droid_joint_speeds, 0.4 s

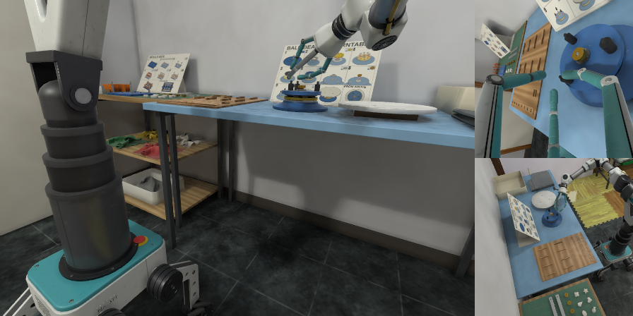R joints 114 97 -126 103 -30 43 -87, 544 -345 904, 51 71 -49, -29 -39 -87, 32, tips 0 -22 200, 19 11 200, -20 11 200. Torso joints 250. Base. Camera -247 -604 879, 81 49 -33, 52 -85 2

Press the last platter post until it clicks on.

[0.12, -0.53, 0.60, 0.04, -1.43, 1.01, 2.06, 0.82, 0.000, 0.000, 0.000, 0.000, 0.000, 0.000, 0.000, 0.000, 0.000, -0.009, 0.000, 0.000, 0.000]
